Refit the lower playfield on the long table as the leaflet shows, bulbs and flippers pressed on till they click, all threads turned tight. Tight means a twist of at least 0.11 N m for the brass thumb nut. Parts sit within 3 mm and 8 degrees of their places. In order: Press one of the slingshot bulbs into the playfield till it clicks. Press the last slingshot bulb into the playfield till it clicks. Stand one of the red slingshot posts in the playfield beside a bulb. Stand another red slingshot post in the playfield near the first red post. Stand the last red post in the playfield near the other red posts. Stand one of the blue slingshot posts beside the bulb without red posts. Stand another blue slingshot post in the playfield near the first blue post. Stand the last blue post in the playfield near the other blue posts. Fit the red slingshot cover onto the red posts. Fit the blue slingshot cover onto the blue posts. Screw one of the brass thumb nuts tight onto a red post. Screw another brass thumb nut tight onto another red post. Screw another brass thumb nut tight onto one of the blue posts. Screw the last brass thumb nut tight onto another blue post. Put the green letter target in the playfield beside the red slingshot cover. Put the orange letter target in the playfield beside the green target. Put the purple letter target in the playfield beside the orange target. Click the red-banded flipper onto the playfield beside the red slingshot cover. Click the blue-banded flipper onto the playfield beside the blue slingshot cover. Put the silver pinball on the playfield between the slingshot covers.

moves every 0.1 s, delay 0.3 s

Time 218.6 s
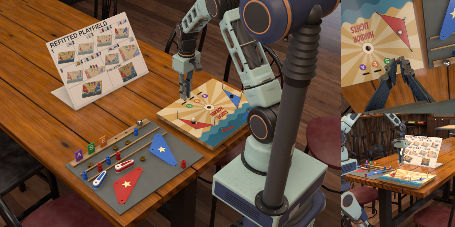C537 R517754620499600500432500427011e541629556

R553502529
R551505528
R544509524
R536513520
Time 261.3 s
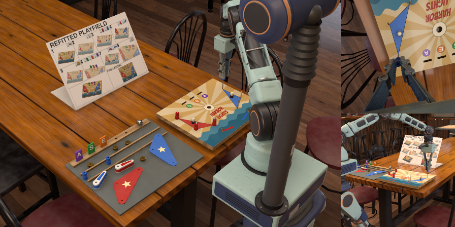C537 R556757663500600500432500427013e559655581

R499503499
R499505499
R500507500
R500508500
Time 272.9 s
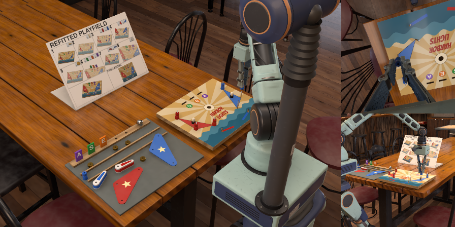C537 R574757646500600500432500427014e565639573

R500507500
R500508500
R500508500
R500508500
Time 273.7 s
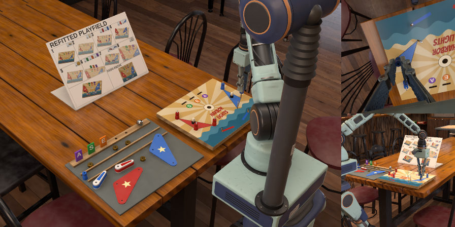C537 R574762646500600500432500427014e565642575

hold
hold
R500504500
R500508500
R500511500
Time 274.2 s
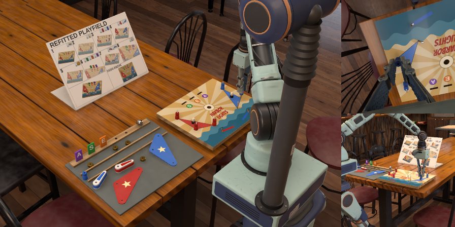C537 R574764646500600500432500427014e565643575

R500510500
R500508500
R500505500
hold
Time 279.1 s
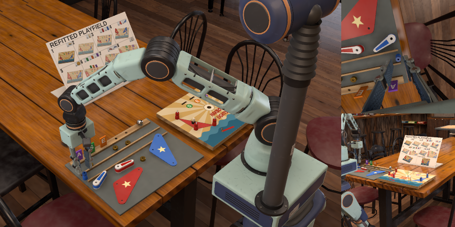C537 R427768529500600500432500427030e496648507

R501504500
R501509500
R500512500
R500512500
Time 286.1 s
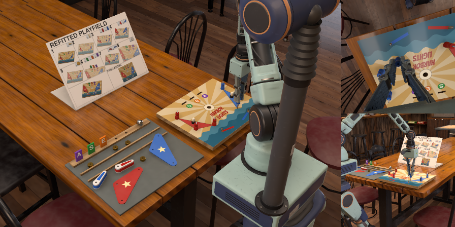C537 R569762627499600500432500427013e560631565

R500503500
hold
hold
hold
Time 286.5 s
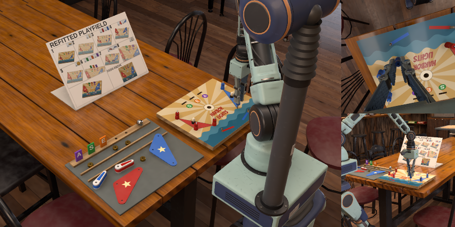C537 R569764627499600500432500427013e560632565

R500504500
R500509500
R500511500
R500510500
R500508500
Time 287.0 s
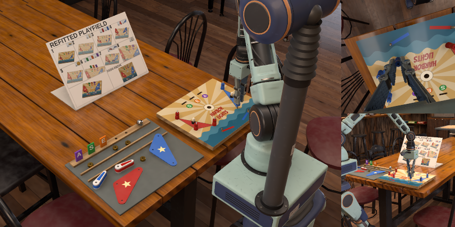C537 R569765627499600500432500427013e560632566

R500505500
hold
R500501500500500500516
hold
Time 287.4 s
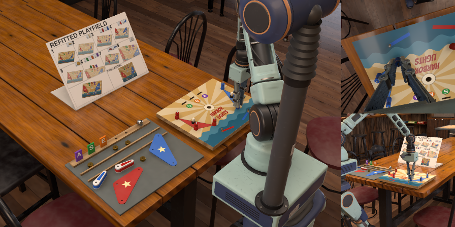C537 R569769627499600500432500427013e560634568

hold
hold
hold
hold
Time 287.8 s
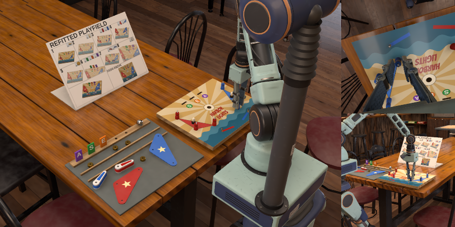C537 R569769627499600500432500427028e560635568

R500492500
R500484499
R497479496500501500500
R492478492499503500500
R479482481499506500500
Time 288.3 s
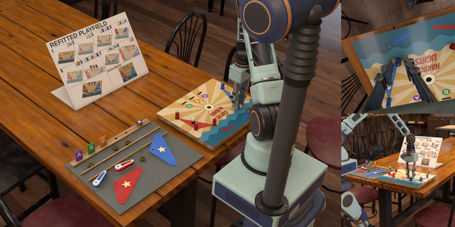C537 R569768627499600500432500427029e560634568

R467489469500509500540
R458495460500512499540
R454498456500514500540
R453499455500514500540
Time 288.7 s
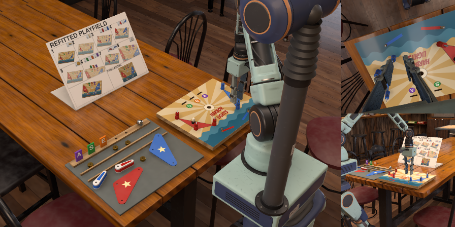C537 R565759623499600500428499430029e558627561

R454500455499513500537
R454500455499513500500
R454500456499514500500e478493469
R453500455499514501500e478495469
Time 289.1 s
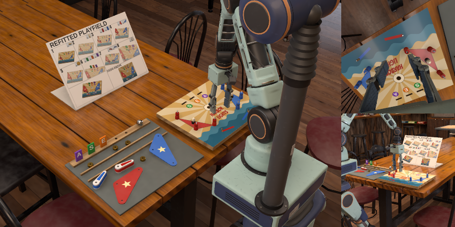C537 R546758604500600501416500446063e548620547

R454500456499513501500
R454499455500513500500
R454500455500514500500
R454500455499514501500
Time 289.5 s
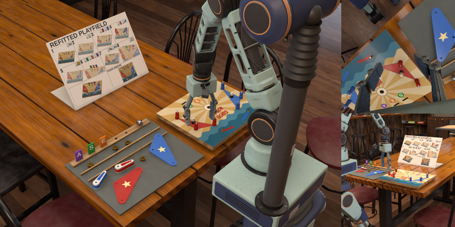C537 R525758583500600500407500464086e539617533

R453500456499513501500
R453500456500513500500
R453500455500514500500
R454499456499514501500
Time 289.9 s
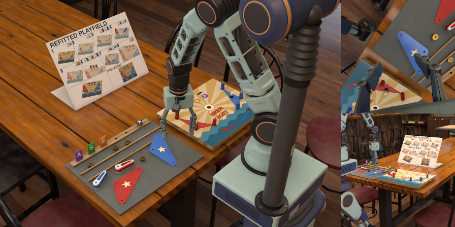C537 R505758563500600501401500485086e531616519

R455500456499514501500
R454502456500513501500
R457505459500513501500
R463511465499511501500
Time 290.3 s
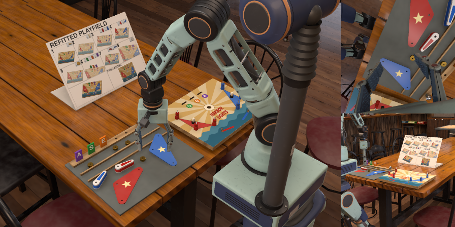C537 R485758543500600501400500505086e524618505

R471516472499508501500
R480520482500506501500
R489522490
R495517496499501501500
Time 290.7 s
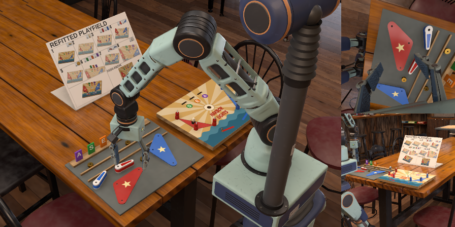C537 R466760525500600500403500524086e516625493

R499510499e494506500
R500504501e497503498
R500502500e499501499
Re500500501
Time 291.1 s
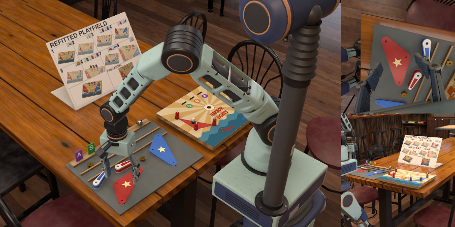C537 R460769519500600500405500530086e509631490

hold
R500501500
R500506500
R500512500
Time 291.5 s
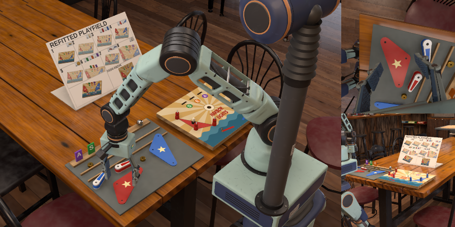C537 R460770519499600500405500530086e508632490

R500517500
R500518500
R500514500
R500508500
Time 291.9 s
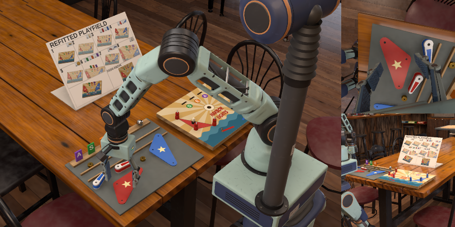C537 R460773519500600500405500530086e507634490

hold
R500501500
R500501500500500500480
hold
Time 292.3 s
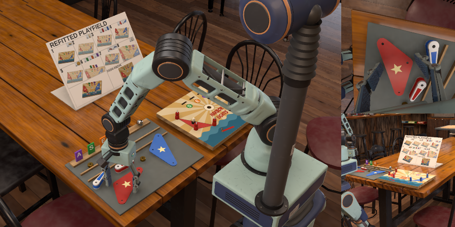C537 R460779519500600500405500530086e503637491

hold
hold
hold
hold
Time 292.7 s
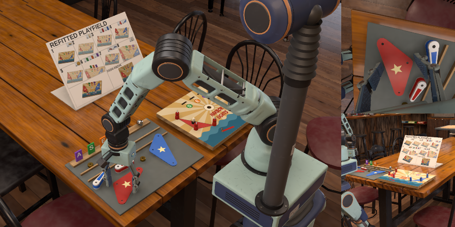C537 R460779519500600500405500530080e503637491

hold
R499503500500500500490
hold
hold
hold
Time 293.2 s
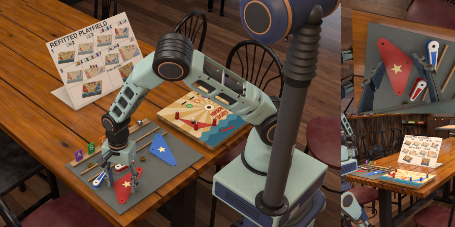C537 R460778519500600500405500530072e504637491

hold
R500495500
R500486500
R501469501
R505457505500497500500
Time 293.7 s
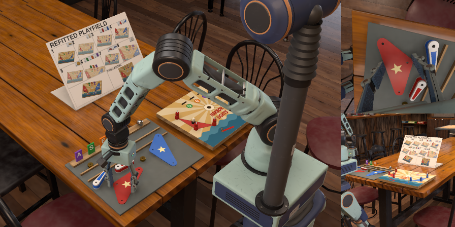C537 R460778519500600500405500530072e504637491

R515458516500490500500
R526467529500483499500
R534479540500478499500
R540491546500473499500
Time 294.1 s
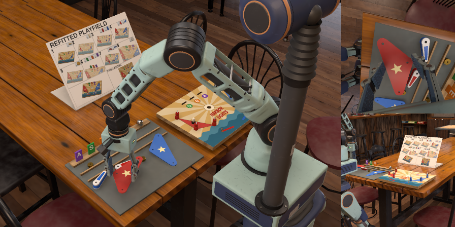C537 R462764520499600500403499526072e511629490

R542498548500472499500
R543500549500471499500
R542500547501472500500
R543500548501471500500
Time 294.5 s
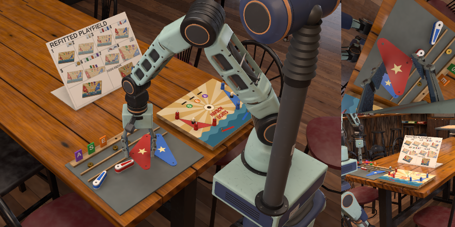C537 R477756539499600500401499490072e521620502

R543500548500471500500
R542501547500472499500
R539501544501474499500
R533500538501478499500
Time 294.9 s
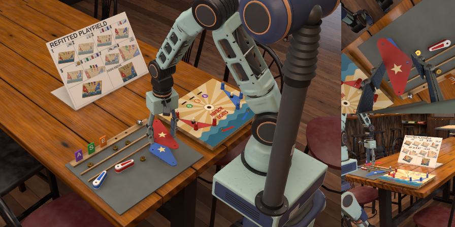C537 R496756560499600500414499449072e530616518

R526500529500482500500
R521500524500485500500e507502513
R521501524501486500500
R523502526501485500500
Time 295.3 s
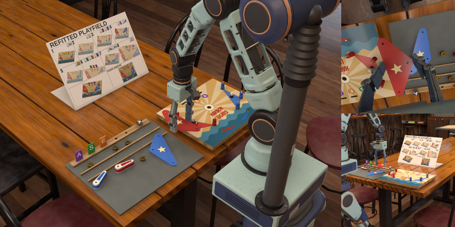C537 R512756579499600500438499421072e537616531

R522503526501485500500
R520503522500487499500
R515504518500490499500
R512505514501492500500
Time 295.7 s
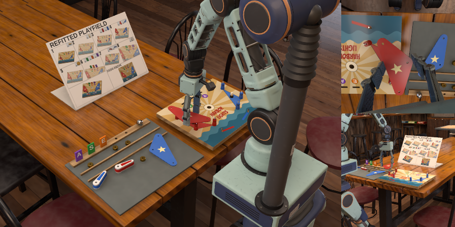C537 R521757590499600500458499409072e541618538

R507506508501495500500
R503506504
R501504502500499500500
hold
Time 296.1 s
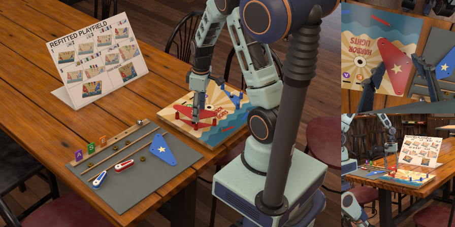C537 R528759597500600500472500404072e545620545

hold
hold
R501502499
R502503498
R501504498
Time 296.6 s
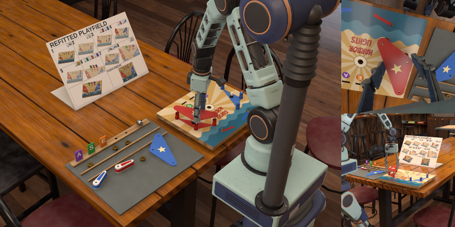C537 R528760598500600500473500404072e545621546

R500505499
R500506500
R500507501
R500507500
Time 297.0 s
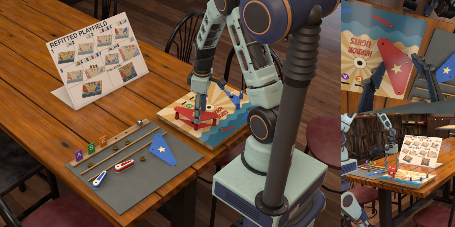C537 R528761597500600500473500404072e545621547

R500506500
R500505500
R500505500
hold
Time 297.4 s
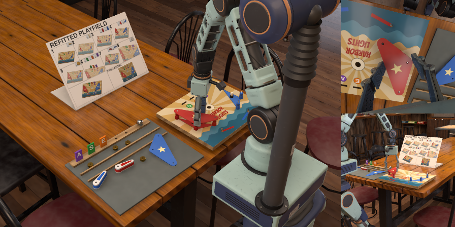C537 R528764598500600500473500404072e544623549

hold
R500502501
hold
hold
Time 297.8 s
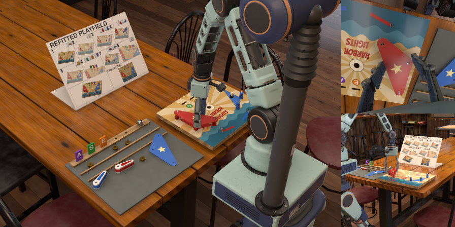C537 R528766597500600500473500404072e543624550

R501502502
hold
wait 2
R500501501
hold
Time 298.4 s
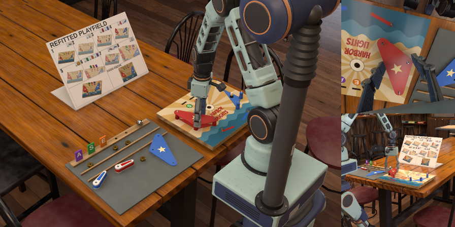C537 R529766598499600500473500404072e544624550

hold
R501500501500500500510
R501500501500500500503
R500500500500500500510
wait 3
